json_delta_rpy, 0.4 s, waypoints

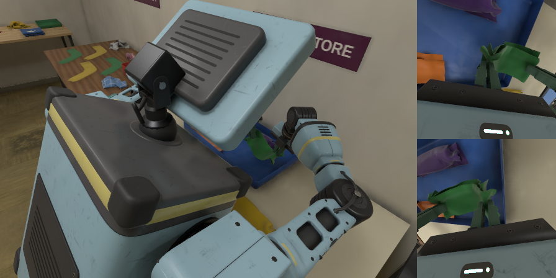R 622 11 121, 13 29 -95, 2 -96 -29, 9. L 626 145 120, 11 -32 -94, -7 -95 31, 5. Base. Camera -43 -326 714, 52 59 -62, 76 -65 2

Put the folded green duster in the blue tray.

{"right": {"position": {"x": 22.2, "y": 50.9, "z": -10.5}, "rotation": {"roll": -0.5, "pitch": -2.9, "yaw": -1.1}, "grip": 0.07}, "left": {"position": {"x": 25.3, "y": 52.7, "z": -10.4}, "rotation": {"roll": 0.2, "pitch": -3.0, "yaw": -1.1}, "grip": 0.03}, "base": {"forward": 0.0, "left": 0.2, "turn_left": 0.0}}
